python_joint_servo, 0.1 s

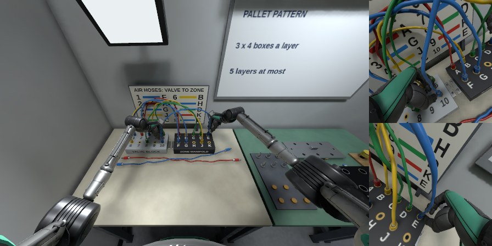R joints 49 26 -46 62 48 -52 16, 637 -163 96, -4 18 -98, 99 15 -1, 9, tips 15 33 124, 24 57 126, 7 59 125, -10 40 64, -21 39 58. L joints 27 14 -18 84 22 -67 15, 577 144 96, -2 -19 -98, -100 8 1, 10, tips 15 -33 124, 25 -56 126, 6 -60 125, -10 -41 63, -22 -40 58. Torso joints 399. Base. Head 0 40. Camera 90 0 616, 76 0 -65, 0 -100 0
right.servo_j([0.853, 0.449, -0.797, 1.081, 0.846, -0.906, 0.277])
right.gripper.move(0.009)
right.move_thumb(0.015, 0.033, 0.124)
right.move_index(0.024, 0.057, 0.126)
right.move_middle(0.007, 0.059, 0.125)
right.move_ring(-0.010, 0.040, 0.064)
right.move_little(-0.021, 0.039, 0.058)
left.servo_j([0.464, 0.245, -0.309, 1.464, 0.390, -1.167, 0.265])
left.gripper.move(0.010)
left.move_thumb(0.015, -0.033, 0.124)
left.move_index(0.025, -0.056, 0.126)
left.move_middle(0.006, -0.060, 0.125)
left.move_ring(-0.010, -0.041, 0.063)
left.move_little(-0.022, -0.040, 0.058)
torso.move(0.399)
base.move(0.000, 0.000, 0.000)
head.move(0.001, 0.699)

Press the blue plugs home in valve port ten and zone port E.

right.servo_j([0.812, 0.517, -0.790, 1.228, 0.769, -0.963, 0.420])
right.gripper.move(0.018)
right.move_thumb(0.015, 0.030, 0.124)
right.move_index(0.023, 0.064, 0.125)
right.move_middle(0.006, 0.063, 0.125)
right.move_ring(-0.010, 0.039, 0.066)
right.move_little(-0.021, 0.039, 0.060)
left.servo_j([0.441, 0.277, -0.301, 1.541, 0.386, -1.219, 0.273])
left.gripper.move(0.019)
left.move_thumb(0.015, -0.031, 0.124)
left.move_index(0.024, -0.063, 0.125)
left.move_middle(0.006, -0.064, 0.125)
left.move_ring(-0.010, -0.041, 0.065)
left.move_little(-0.022, -0.039, 0.060)
